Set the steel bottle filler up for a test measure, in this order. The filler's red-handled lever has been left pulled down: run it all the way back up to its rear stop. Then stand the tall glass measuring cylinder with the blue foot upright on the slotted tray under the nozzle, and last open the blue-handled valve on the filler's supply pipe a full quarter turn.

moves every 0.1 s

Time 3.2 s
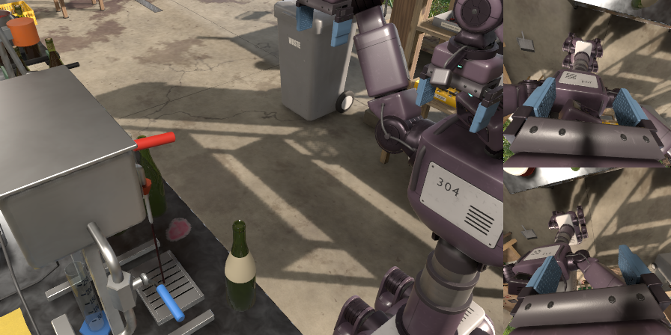C538 R535582471500600501441499581094e570579539 L583592412499600500440500580094e646567354

hold
R499503499 L499504500e486512489
R497511498e497510498 L497512499500500499500e463535474
R495521496501500499500e496518497 L495521496e447553468
R494527496e498521497 L494526495501500499500e444560472
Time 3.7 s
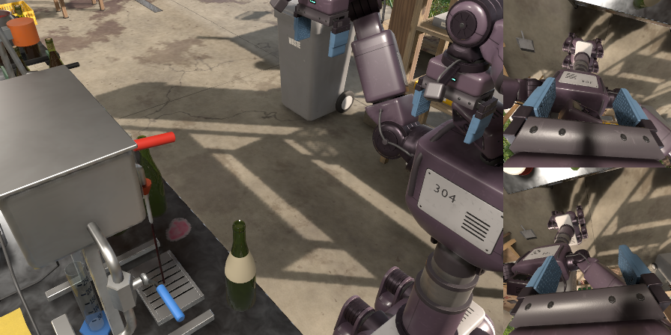C538 R534589470501600501441499581094e569583539 L582598411500600500441500580094e632580345

R497527498e502521499 L497526498e446558479
R502521502e504520499 L502522502e453550488
R504517503e505520499 L504518503e461541494
R504513503499500500500e503521499 L503512503e474527499
R504505502499500501500e503515500 L503504503499500501500e489510502
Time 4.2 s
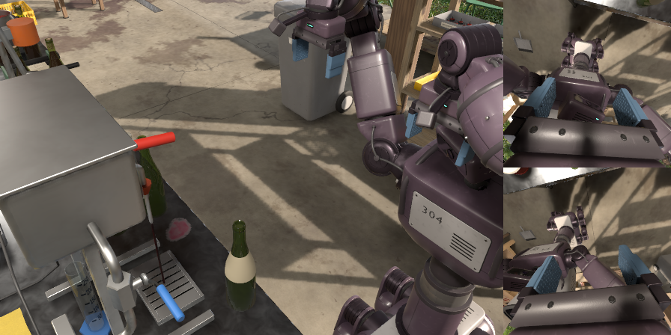C538 R534600471500600500441500581094e570595538 L582609411500600501440500580094e609604339

R504499503
L505498503
hold
hold
R485509500496501502500e482513510
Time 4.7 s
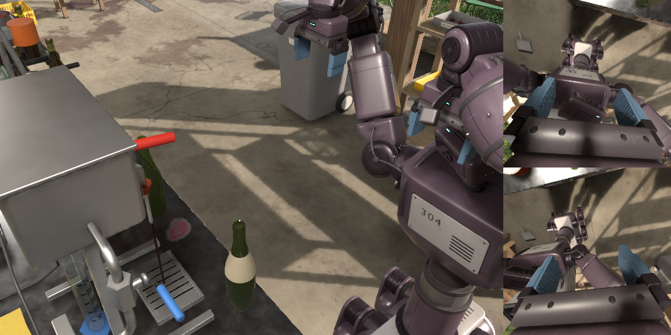C538 R535599471499600500441499581094e571596539 L583608411499600500441500580094e609604340

R476513506491502506494e466526521
R467518512488503508500e464534527
R462521512486504509490
R460523510486504509500
R462521509486503509488
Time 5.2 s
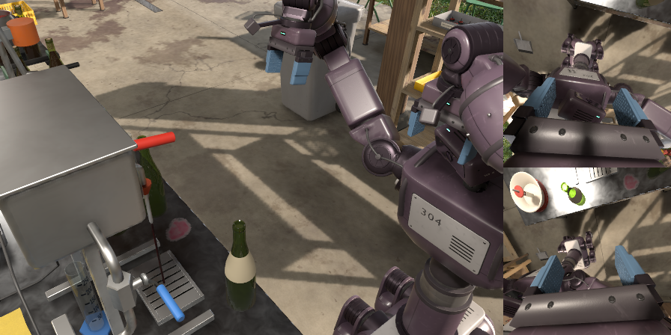C538 R516610477482595476446511583080e552615552 L583608411499600500441499580094e609604340

R470517508489503507500 L500500501
R478512506493502505500
R483509502495501505500e451546489
R483509502494501505500e456545486
R478512505493502504496e467544489
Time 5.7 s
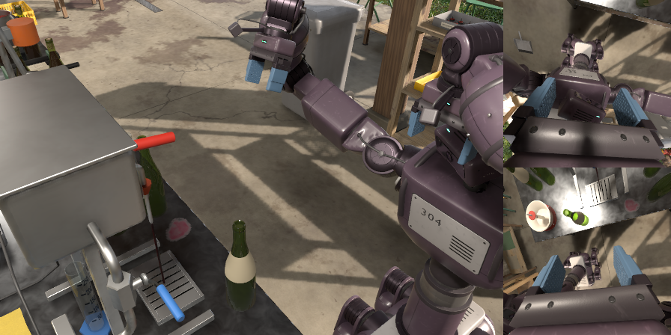C538 R504616480472588462447518583076e527641551 L583608411499600500441500580094e609604340

R471516510490503506500e472549490
R465519511486504509497e480555496
R460523510485505510500e493552504
R459524508485504510500e503545510
R461524505485504510500e507543511
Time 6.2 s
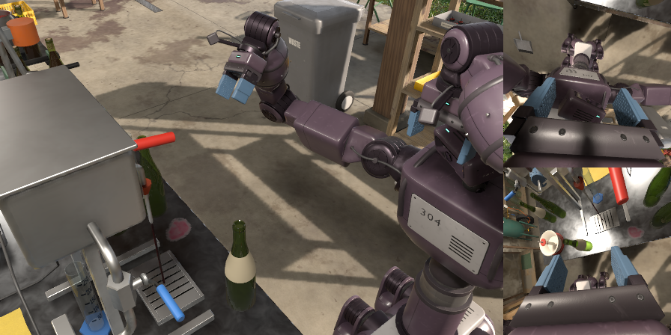C538 R486626485457572446449530581073e520668551 L583608412499600500441500580094e609604340

R463525502485504510500e504547504
R463527498485504510500e499551494
R462528496485504510500
R463528495485504510500
R464526495485504510500
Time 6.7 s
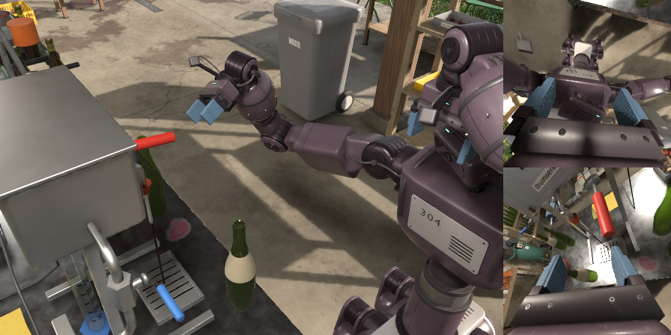C538 R463642485439541432448544573073e521695548 L583608412499600500441500580094e609604340

R464525495486504510500
R465524493486504509494
R467519487487504508500e499535474
R470512482489503507479e495526472
R475506480492502506500
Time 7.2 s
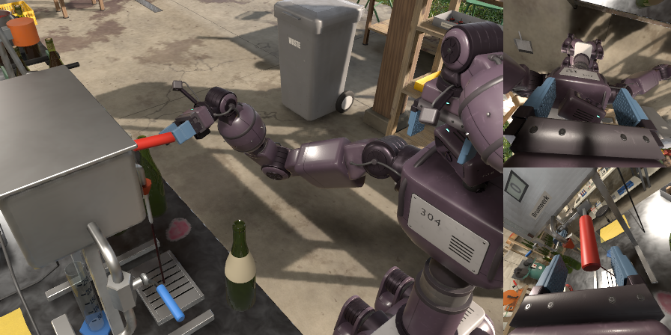C538 R445651479431515430445552565064e520715536 L584608412499600500441500580094e609604340

R480503482495502504474
R487502488497501502500
R493501493499500501460
R497500497500500500460
R500499498500500500467
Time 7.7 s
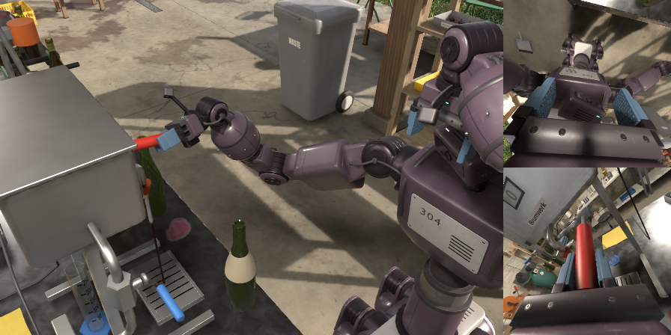C538 R440652475429510430444553564028e518717531 L583608412499600500441500580094e609604340

R501499497
hold
hold
R501494498503500496500
R501488499507500491500
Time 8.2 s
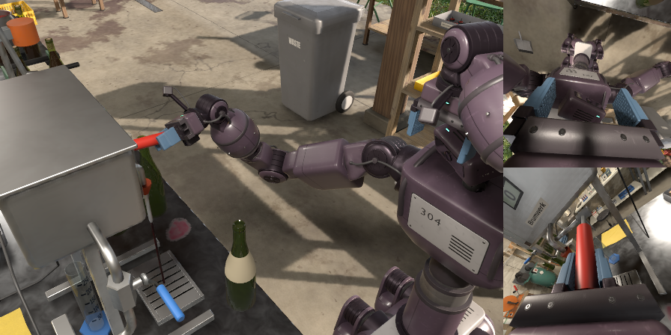C538 R440651475430515431447553566028e518715531 L583608412499600500441500580094e609604340

R500483500510500487500
R499482499510500486500e485457506
R498482499511500486500e485455503
R496482498511500486500
R495482497511500486500
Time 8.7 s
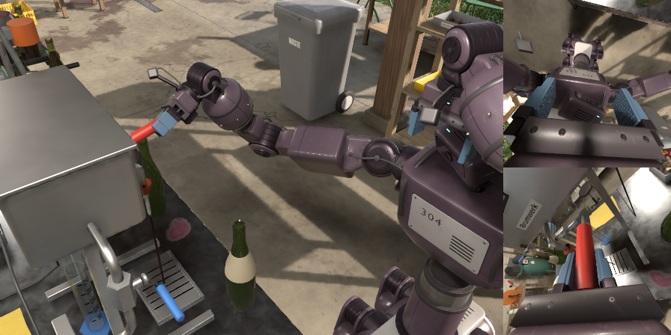C538 R440641475439547437461552576028e510691535 L584608412499600500441500580094e608605340

R494482497511500486500
R493483496511499487500
R492483495510500487500
R491484495510500487500
R490485495509500488500e491462477
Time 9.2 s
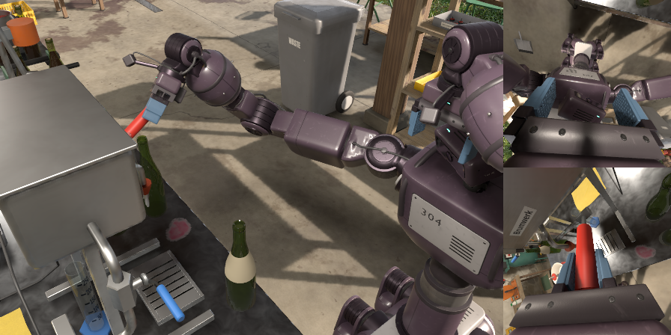C538 R437632473456574450475544586028e504666528 L584608412499600500441500580094e608605340

R490487495509500488500e493466475
R490488495508499489500e494467474
R491489495507499490500e496470475
R492491496505500492500e498473480
R493493497504500495500e500480485
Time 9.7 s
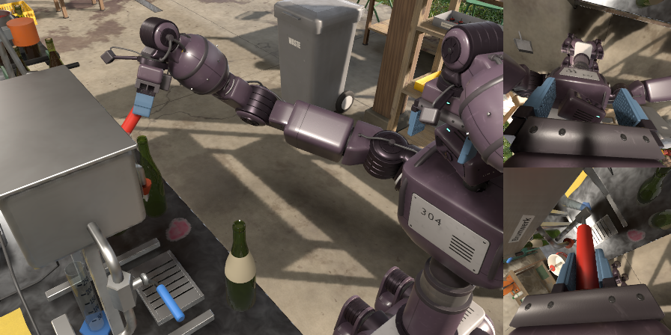C538 R434628471472587459482537591028e502650516 L584608412499600500441500580094e608605340

R494492497505500496500e500482484
R495493496e499485486
Re500490492
hold
hold
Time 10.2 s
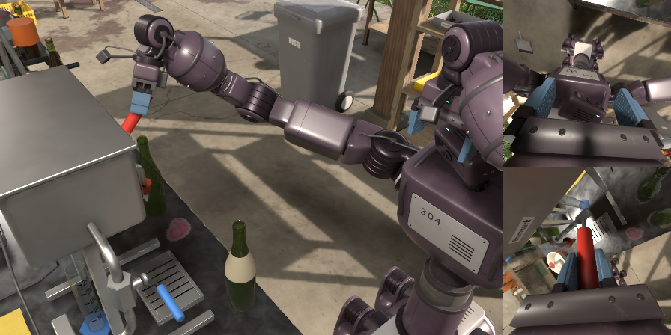C538 R433627471475588460482536591028e502646514 L584608412499600500441500580094e609604340

R496494494505502497500
R495492494506502496500
hold
R498494493
hold
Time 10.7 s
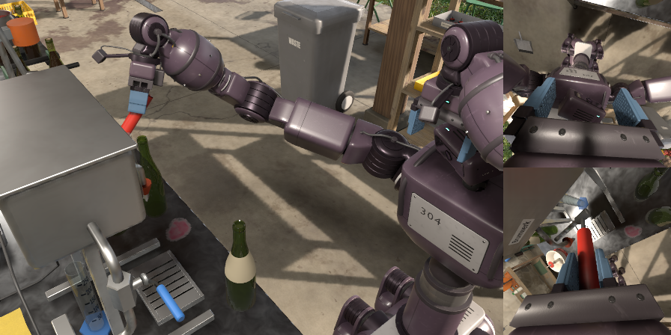C538 R432626471478590462482535592029e501644510 L584608413499600500441500580094e609604340

hold
R498493492505502497500e501483486
R497492491506502496500
R498493491506503497500
hold
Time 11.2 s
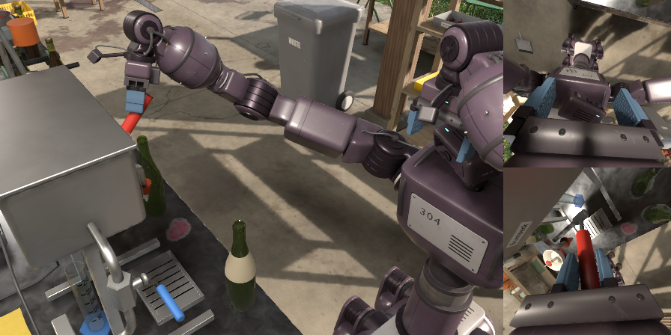C538 R430626471482592466484531594030e502639507 L583608412499600500441500580094e609604340

hold
hold
R500493489502502498500
R499492488503502496500e502480481
R500492488503502497500e503484484
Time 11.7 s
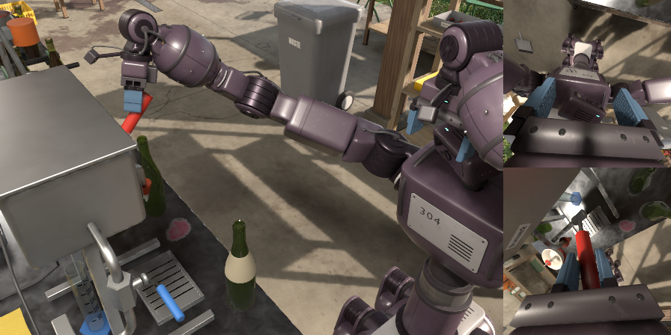C538 R430625471485594468485530594030e502636504 L583608413499600500441500580094e609604340

hold
R502493488
hold
hold
R501493486501501498500
R500491486502501497500e504479480
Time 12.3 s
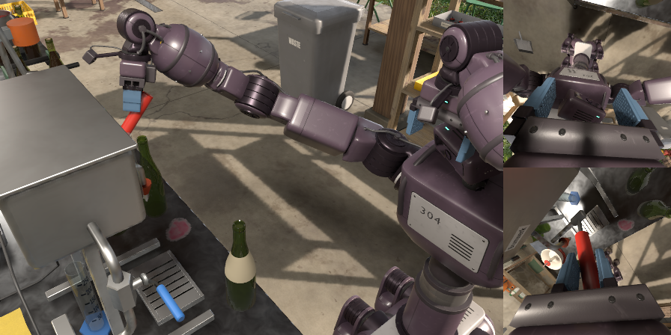C538 R429625471486595471486527595029e502634501 L583608413499600500441500580094e609604340

R500491486
hold
R503492487
hold
R503493487499500500530
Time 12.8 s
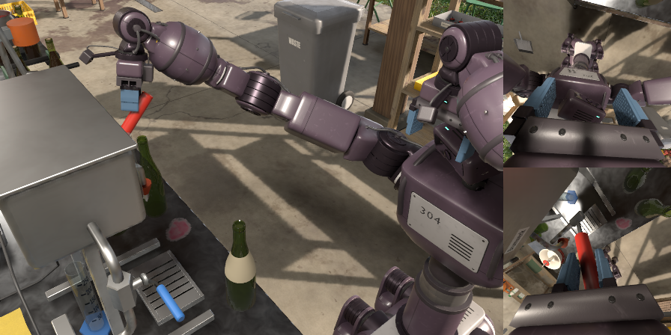C538 R428625471488595473487525596028e503630499 L583608413499600500441500580094e609604340

R500499491
R497504496500500499500
R497505497500501499500
hold
R498503501
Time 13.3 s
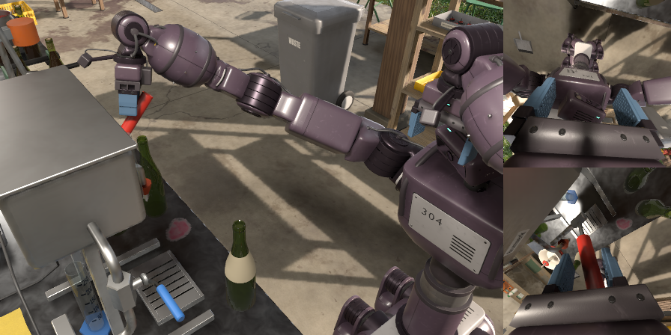C538 R427626470488596474487525596053e503631497 L583608411499600500440500580094e609605339

hold
R505497502499500501500
R508499500499500501506
R514502502499499502500e502509533
R522501504499498503511e507509543
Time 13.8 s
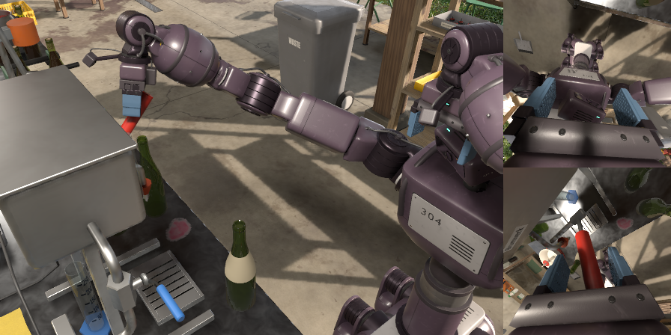C538 R430626470487595472487526596064e503634506 L583608411499600500441500580094e609604340

R532500506498498504500e511510547
R538500505497498505512
R537505504497498506500
R534512502497498508500
R527521500496498510500
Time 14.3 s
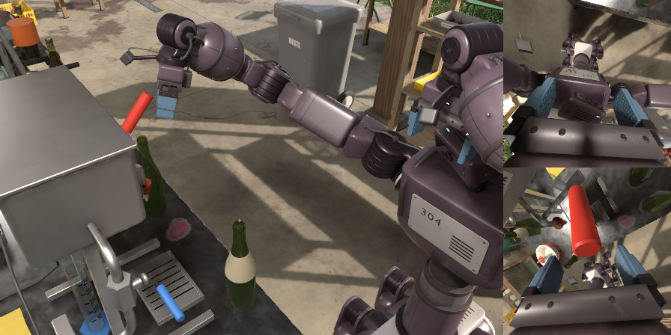C538 R449629472476592468480527594087e512639532 L583608412499600500441500580094e609604340

R519528497495498511500
R508537494495498512500
R498545491496498514500
R493550489495499515500
R491550489495499516500
